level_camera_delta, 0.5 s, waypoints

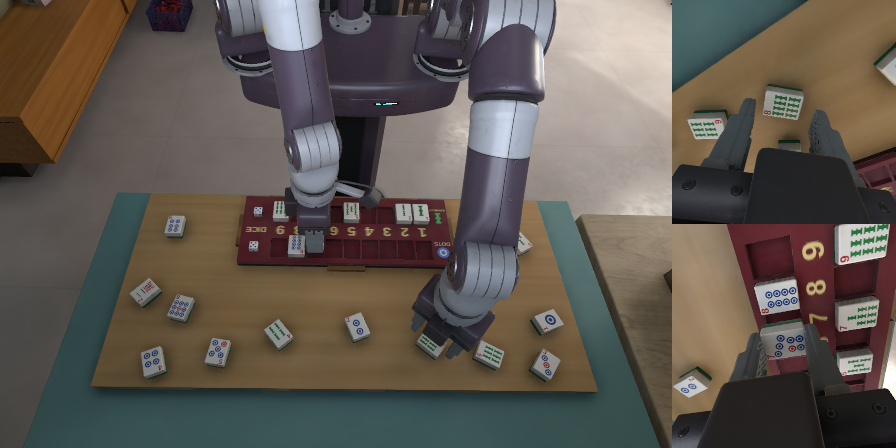R -19 629 397, 0 100 0, 0 0 100, 39. L 175 639 221, 0 100 0, -75 0 66, 54. Base. Camera 710, 2 83 56, 100 -3 0

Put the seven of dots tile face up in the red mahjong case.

R499510500500501501461 L500510500 B500500500
